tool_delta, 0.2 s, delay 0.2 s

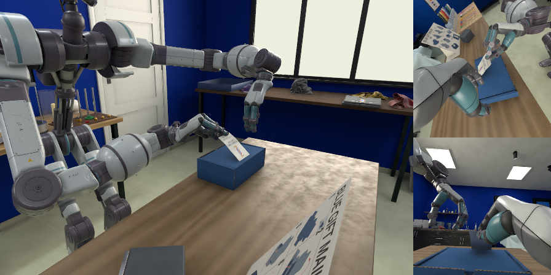R 62 308 923, 94 35 -7, 27 -84 -47, 0, tips 22 48 153, 25 64 155, 9 55 81. L 187 290 1008, 6 99 11, 40 -13 91, 62, tips 21 -17 153, 30 -99 155, 6 -99 154. Base. Camera 461, 0 33 94, 100 -1 0

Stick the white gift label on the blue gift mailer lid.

R488463502505499504500t503505499i500497499m500500500 L510417521495498519499t500500500i500500500m500500500 B500500500
